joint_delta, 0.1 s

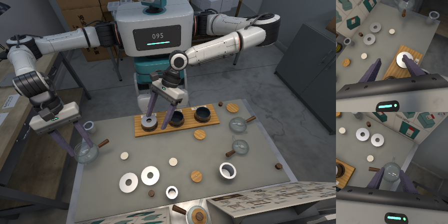R joints 107 66 -100 100 -86 76 12, 529 -338 131, 31 12 -94, 36 -93 0, 56. L joints 107 23 -103 116 -101 54 47, 437 -54 111, 32 -41 -85, -79 -62 0, 82. Torso joints 227. Base. Camera 815 -30 648, -61 5 -79, 13 99 -4

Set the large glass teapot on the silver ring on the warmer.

R523494495497545510405495 L504537493478519507471493 T499 B500500500
